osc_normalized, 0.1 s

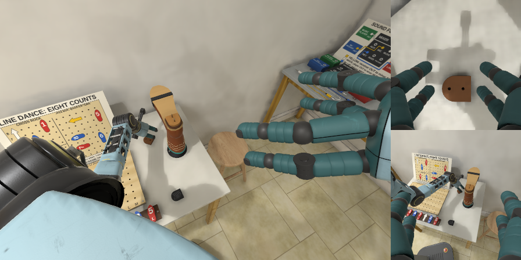R 294 31 1404, 18 84 -51, 97 -23 -4, 112, tips 19 -66 131, 19 66 131, -19 66 131, -19 -66 131. L 438 540 833, 45 12 -88, 27 -96 0, 60, tips 19 38 131, 19 -38 131, -19 -38 131, -19 38 130. Base. Camera 115 42 1564, 51 33 -80, 55 -84 0

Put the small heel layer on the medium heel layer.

[0.000, 0.000, 0.000, 0.000, 0.000, 0.000, -1.00, 0.000, 0.000, 0.000, 0.000, 0.000, 0.000, 0.000, 0.000, 0.000, 0.000, 0.000, 0.000, -0.001, -0.005, -0.040, 0.000, 0.000, 0.000, -0.07, 0.000, 0.000, 0.000, 0.000, 0.000, 0.000, 0.000, 0.000, 0.000, 0.000, 0.000, 0.000, 0.000, 0.000, 0.000]
